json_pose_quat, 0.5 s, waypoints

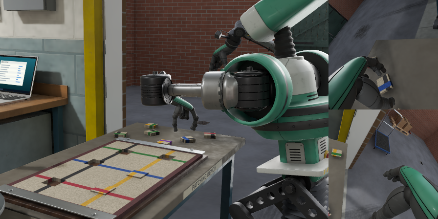R 523 -343 1076, 2 -1 -100, 95 -33 2, 96, tips 15 -12 123, 21 106 124, 4 106 125, -13 107 122, -28 104 102. L 503 -71 870, -1 -1 -100, 45 90 -1, 61, tips 15 -8 124, 24 -85 126, 7 -85 125, -10 -41 66, -21 -39 59. Base. Camera -411 1124 1248, 64 -74 -20, -76 -65 2
{"right": {"position": [0.523, -0.343, 1.076], "rotation": [0.009, 0.814, 0.580, 0.003], "gripper": 0.096, "thumb": [0.015, -0.012, 0.123], "index": [0.021, 0.106, 0.124], "middle": [0.004, 0.106, 0.125], "ring": [-0.013, 0.107, 0.122], "little": [-0.028, 0.104, 0.102]}, "left": {"position": [0.503, -0.071, 0.870], "rotation": [0.002, -0.229, -0.973, 0.006], "gripper": 0.061, "thumb": [0.015, -0.008, 0.124], "index": [0.024, -0.085, 0.126], "middle": [0.007, -0.085, 0.125], "ring": [-0.010, -0.041, 0.066], "little": [-0.021, -0.039, 0.059]}, "base": [0.000, 0.000, 0.000]}

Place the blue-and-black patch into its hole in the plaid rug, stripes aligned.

{"right": {"position": [0.522, -0.343, 1.076], "rotation": [0.009, 0.814, 0.581, 0.003]}, "left": {"position": [0.515, -0.114, 0.849], "rotation": [0.001, -0.252, -0.968, 0.012], "ring": [-0.010, -0.041, 0.065]}}
